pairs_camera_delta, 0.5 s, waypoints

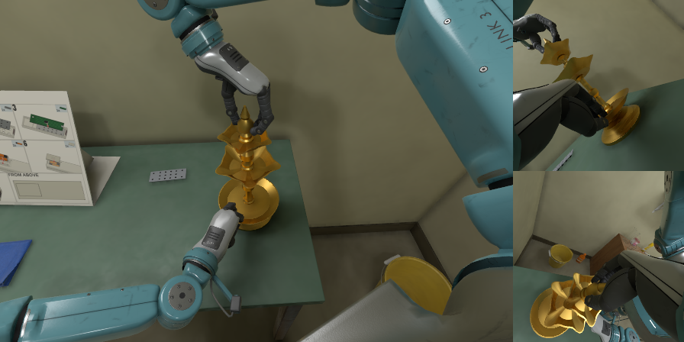R -16 -90 448, 0 66 76, 89 34 -30, 26, tips 15 23 125, 21 63 126, 4 66 125. L -44 116 576, 22 1 98, -24 97 5, 0, tips 15 -36 123, 21 -49 125, 2 -51 124. Base. Head -28 49. Camera 572, 0 -66 -75

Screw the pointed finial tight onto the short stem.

R: position x=+0 y=+2 z=+0 rotation rx=+0.1 ry=+27.0 rz=+30.8 grip=-19 thumb thumb_x=+2 thumb_y=+22 thumb_z=-7 index index_x=-1 index_y=-12 index_z=-5 middle middle_x=+0 middle_y=-8 middle_z=-3 | L: position x=-1 y=+1 z=+1 rotation rx=-0.4 ry=-0.1 rz=-0.1 thumb thumb_x=+2 thumb_y=-25 thumb_z=-11 index index_x=-2 index_y=+20 index_z=-10 middle middle_x=+3 middle_y=+12 middle_z=-7 | base forward=+0 left=+0 turn_left=+0.0
